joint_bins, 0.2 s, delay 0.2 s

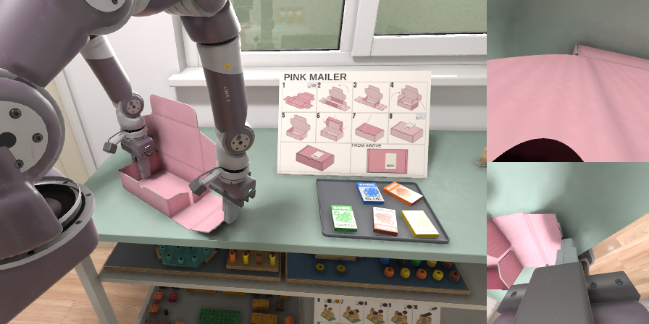R joints 7 49 30 91 37 11 -31, 422 -205 35, 1 12 -99, -20 -97 -12, 0. L joints -9 71 0 91 -14 18 11, 492 138 23, 3 7 -100, -20 -98 -8, 15. Torso joints 737. Base. Camera -47 -510 524, 74 42 -52, 47 -88 -4

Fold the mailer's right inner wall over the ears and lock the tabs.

127 121 138 120 146 139 113 0 128 129 128 127 129 129 127 26 128 128 128 128
